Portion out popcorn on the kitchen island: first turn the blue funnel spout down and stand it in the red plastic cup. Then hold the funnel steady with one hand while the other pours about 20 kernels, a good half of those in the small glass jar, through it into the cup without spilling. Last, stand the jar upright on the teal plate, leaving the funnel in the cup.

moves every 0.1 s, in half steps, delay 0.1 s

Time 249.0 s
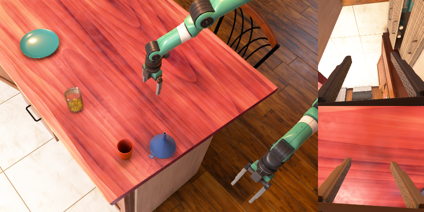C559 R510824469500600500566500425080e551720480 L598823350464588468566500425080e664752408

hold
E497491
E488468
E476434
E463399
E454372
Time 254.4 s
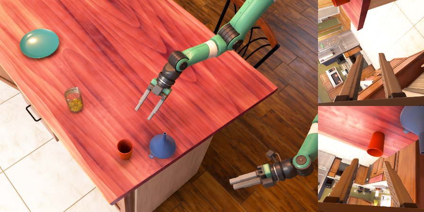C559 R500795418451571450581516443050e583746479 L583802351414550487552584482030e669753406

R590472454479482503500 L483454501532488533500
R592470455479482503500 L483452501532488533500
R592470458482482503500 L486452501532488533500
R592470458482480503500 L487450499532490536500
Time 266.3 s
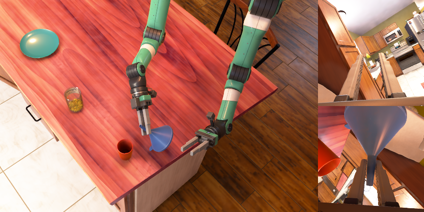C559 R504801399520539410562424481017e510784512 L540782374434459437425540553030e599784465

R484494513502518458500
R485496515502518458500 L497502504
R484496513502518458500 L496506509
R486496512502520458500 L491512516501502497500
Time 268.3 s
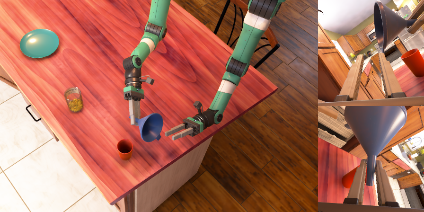C559 R493799407508528404433431474017e512787522 L526800397421471446439549562030e600787477

R496496502500506484500 L491512516
R499498503500504491500
R499500503500502496500
hold
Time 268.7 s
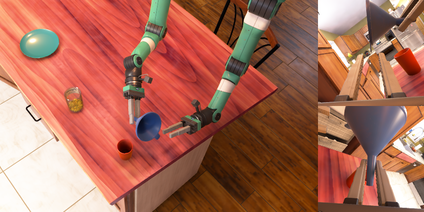C559 R493798408506529404424439477017e512787523 L524802400420472447441550563030e600787477

hold
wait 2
L495498496500502500495
L489496492
L479492486499502498500
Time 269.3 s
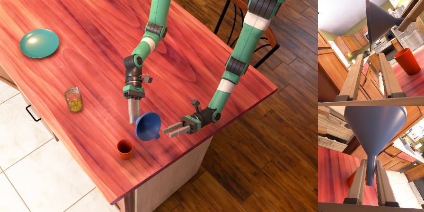C559 R493798408506529404423440478017e513787523 L524802401420472447441550563030e600787477

L473488483501500497496
L465486478
L464484476
L466488479500502500500
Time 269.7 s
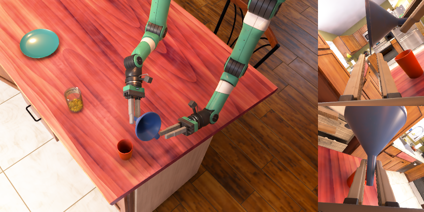C559 R493798408506529404423440478017e513787523 L520800398419473448442551564022e597786474

L473490483
L482494487
L488496490
hold
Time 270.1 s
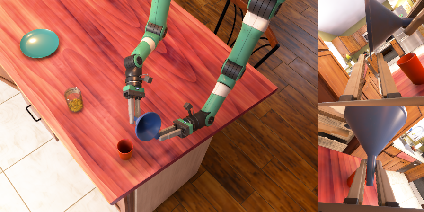C559 R493798408506529404423440478017e513787523 L515799394419473448442551564022e594785470

L497500499
hold
L498500501500500500495
L500500500
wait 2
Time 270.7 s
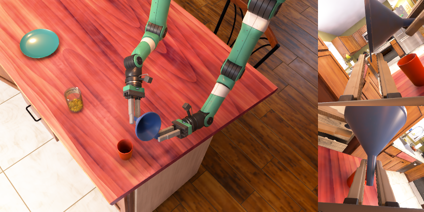C559 R493798408506529404423440477017e513787523 L514798394419473448442551564022e593784469

hold
L500500500500500500495
hold
L500500500500500500497
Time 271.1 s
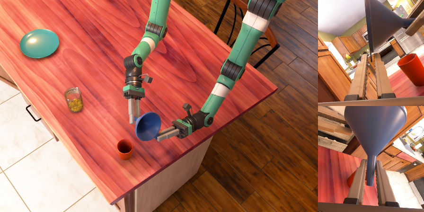C559 R493798408506529404423440478017e513787523 L514798394419473448442551564012e593784469

hold
L500500500500500500497
hold
L500500500500500500497
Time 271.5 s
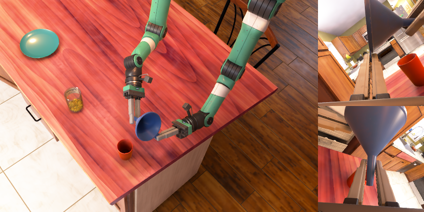C559 R493798408506529404423440478017e513787523 L514798394419473448443551564002e593784469

hold
hold
L500500500500500500505
hold
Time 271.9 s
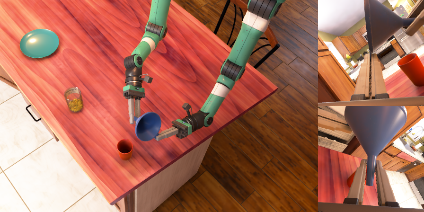C559 R493798408506529404423440478017e513787523 L514798394419473448442551564001e593784469

hold
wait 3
R500500500500500500519
hold
hold
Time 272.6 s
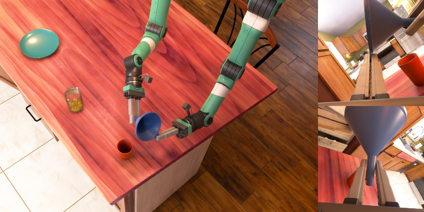C559 R493798408506529404423440478018e513787523 L514798394419473448442551564002e593784469

hold
R500498504
R500496513
R498492530
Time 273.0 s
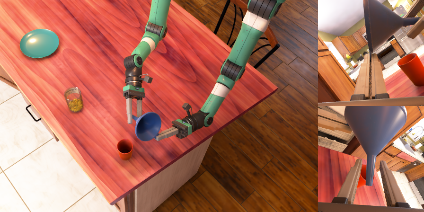C559 R493798408506529404423440478036e513787523 L514798394419473448442551564002e593784469

R495486550501500502500
R491486564503500505500 L500498500499500498500
R486490567505500513500 L497496499497500495500
R477502560507502521500 L494492494493500490500
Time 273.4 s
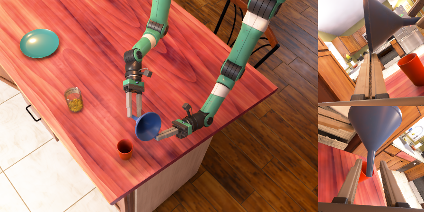C559 R492796416505529405424440477036e515788529 L514798394419473448443551564002e593784469

R470514546510502531500 L489488492485500485500
R464524535513502536500 L484482488480498479500
R461530525515502542500 L479478486476498472500
R459532524516502543500 L478474484472498469500
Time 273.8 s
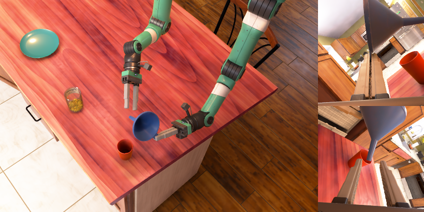C559 R488797425499535406434429474036e517789534 L512796393417476450447560560002e593784469

R459532522516502543500 L478474484472496469500
R459530524518502542540 L477474483471496470500
R460528523520502542540 L474474485471496470500
R460526523520500542540 L474472485471496470500
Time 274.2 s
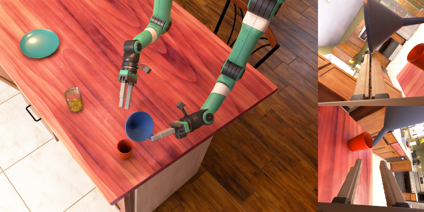C559 R480803429488542410454418467036e518789536 L508792390414484452459578547002e593784468

R459526522520500542530 L474474485471494470500
R460526523522500541500 L475476486471494470500
R460524523523500542500 L476478488469494471500
R460522523524498541500 L477480487469494471500
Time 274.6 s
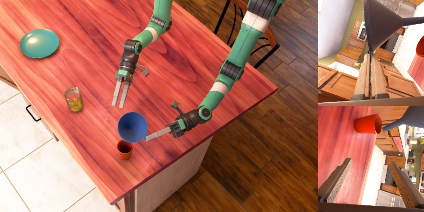C559 R474807432478548415473413458078e518789536 L504788387413490452471590533002e591783467

R460520523523498540500 L480482488469494471500
R459520524525498539500 L481486490472494472500
R460518526525498539500 L484488491473496476500
R460518526527498538500 L486492491478496480500
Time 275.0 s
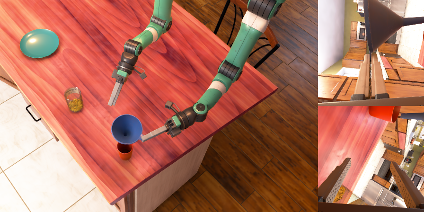C559 R466811437465553422497417445080e518789536 L500784385414497449489599512002e589782465

R461516525527498538500 L492494493485498485500
R460514523527498538500 L496498497491498491500
R461512525527496538500
R461512525529496537500
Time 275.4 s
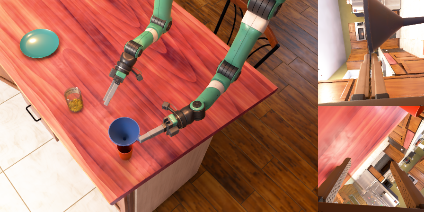C559 R459814441454555431517429432080e518789536 L498783384415500448500600501002e588782465

R461510525530496536500
R461510525530498536500
R461508525530498536500
R462508527530498534500
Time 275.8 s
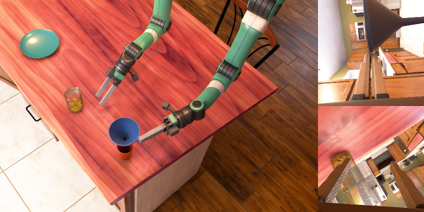C559 R453816445445556438531445423080e518789536 L498783384415500448500600500002e588782465

R462504527531498533500
R462504527531498533500
R463504529533498532500
R467502527532496530500
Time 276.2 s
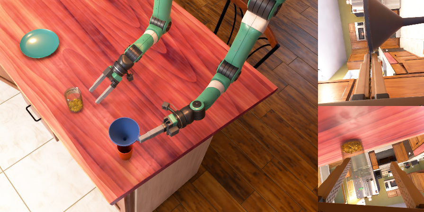C559 R446817450433553448543471414080e518789535 L498783384415500448500600500002e588782465

R470502525528498528500
R476500519524498524500
R484502513517500516500
R490500507510500510500
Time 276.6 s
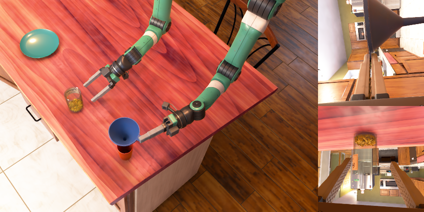C559 R441818455425549456547494412080e517789534 L498783384415500448500600500002e588782465

R495500503505500504500
hold
hold
hold
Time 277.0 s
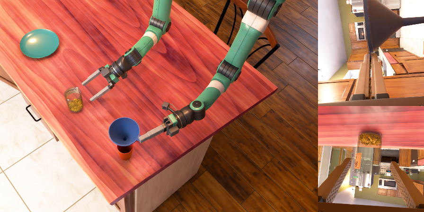C559 R439818456423548458548500412080e517789534 L498783384415500448500600500002e588782465

R493504499 L500508500
R486510496 L499518498
R472518490 L497534499
R460524485 L497550499
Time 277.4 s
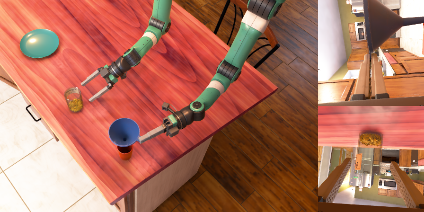C559 R438818456423548458548500412080e517789534 L498784384415500448500600500002e588782465

R448530480 L497564499
R445534477 L497574499
R445536473 L497574499
R447532474 L499568498
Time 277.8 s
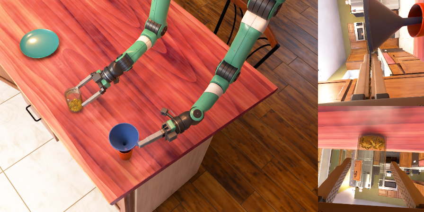C559 R430823452423548458548500412080e513788528 L497794384415500448500600500002e586781463

R456528476 L499554498
R463522481 L501540497
R476516485 L500526500
R485510492 L500514500
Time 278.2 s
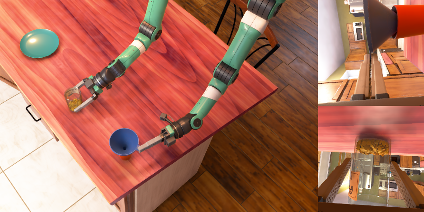C559 R422829448423548458548500412080e506786521 L497805384415500448500600500002e583778459

R493504495 L500506500
R497502499
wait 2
R500500500500500500495 L500502500499500498514
R500500500
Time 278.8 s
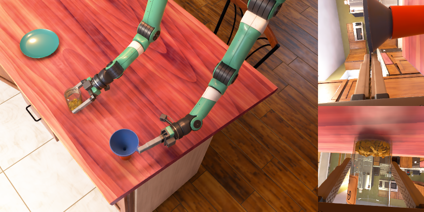C559 R420830447423548458548500412080e505785519 L497806384415500448500600500002e583777458

hold
R500500500500500500495 L500500500
hold
R500500500500500500495
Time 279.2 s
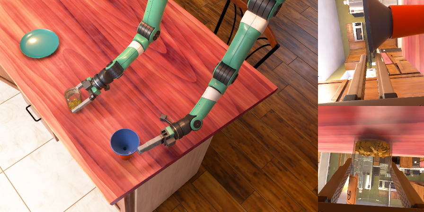C559 R420830447423548458548500412071e505785519 L497807384415500448500600500016e583777458

hold
R500500500500500500495
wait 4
R500492500 L500500500500500500495
R502482499500498500500
R506466490502494504500
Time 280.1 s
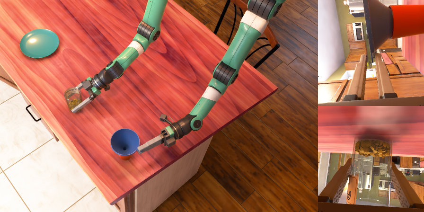C559 R420830447423548458548500412068e505785519 L497807384415500448500600500016e583777458

R509454479506490508500
R517448464511484512500
R522446452514476518500
R530448441518470520500 L500500500500500500497
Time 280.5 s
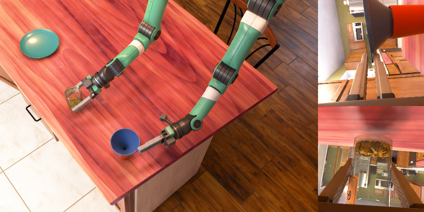C559 R421823444423547456552505415068e505785519 L497807384415500448500600500011e583777458

R532452437519468524500
R538454435520468525500 L500500500500500500497
R538454435520468525500
R538454435520468525500
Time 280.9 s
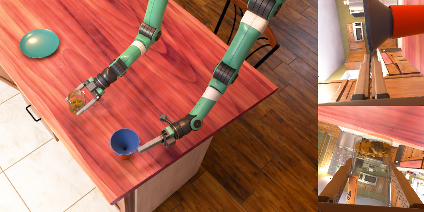C559 R427815434426542447565522427068e506785517 L497806384415500448500600500002e583777458

R538456435522468524500
R538458435520468525500 L500498500
R539456434520468525500 L500496500502500499504
R540458435520468525500 L500490500
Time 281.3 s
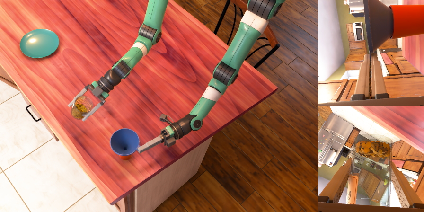C559 R433808424430539440572539442068e506784513 L497806384415500448500600500001e583777458

R542456434520468525500 L500484500
R542458434520468525500 L499478498
R542458434520468525500 L499476498
R540460435521468527500 L500474500
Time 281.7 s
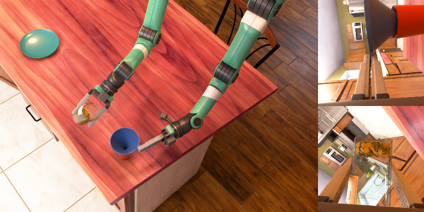C559 R441799411438537431573558465068e505782508 L497804384415501448501600501002e584778460

R540458435521468527500 L500474500
R540458438521468527500 L500474500
R540458440520470525500 L500478500
R536464449517474527500 L500484500
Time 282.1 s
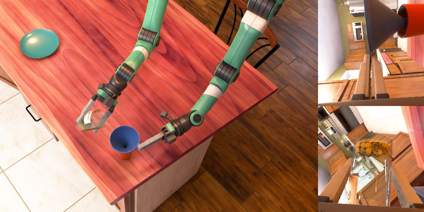C559 R448792399446537424567573487068e504779502 L497800384415501448501600501002e585780462

R530470459516478530500 L500490500
R522478473512486532500 L500494500498500501500
R517484484512492535500
R514490492508496536500
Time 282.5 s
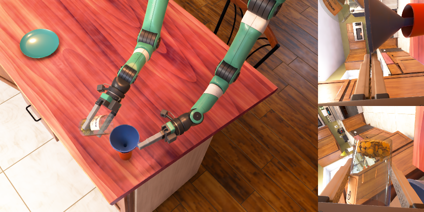C559 R454787392450536421554584504068e505776497 L497798384415501448501600500002e586780462

R513494495506498537500
R511494499506500537500
R512494498506500537500
R512492498506500537500
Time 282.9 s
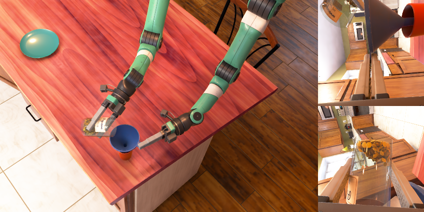C559 R456786390445528422534594509068e507776497 L497798384415500448500600500002e586780462

R514492497506500537500
R514490497506500537500
R514488497506500537500
R512490498505500536500
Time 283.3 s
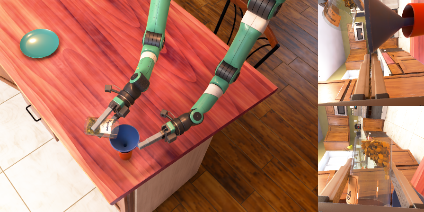C559 R458784390439518422512598513068e510777497 L497798384415500448500600500002e586780462

R512490498505500531500
R510492497503500523500
R506494499503500514500
R502496499502500508500
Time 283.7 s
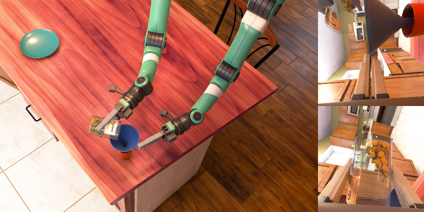C559 R461783390437509423494599516068e511777497 L497798384415500448500600500002e586780462

hold
hold
hold
hold
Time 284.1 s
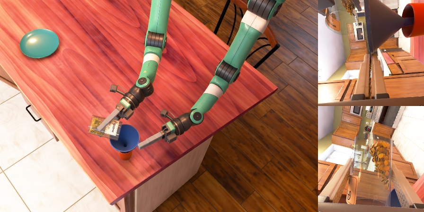C559 R461782390437507423489598517068e512777497 L497798384415500448500600500002e586780462

hold
hold
hold
R508488498503502523500
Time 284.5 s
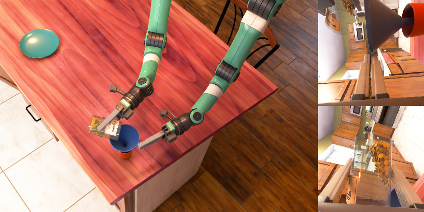C559 R461782390437507423489598517068e512777497 L497798384415500448500600500002e586780462

R514480497506502537500
R507490496503500519500
R493506499497500481500
R485514501493500470500
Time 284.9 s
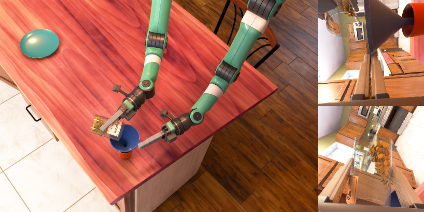C559 R463781389436499423476595520068e513777497 L497798384415500448500600500002e586780462

R494506501496500484500
R508490498504500520500
R519478497508500541500
R508490498503500519500
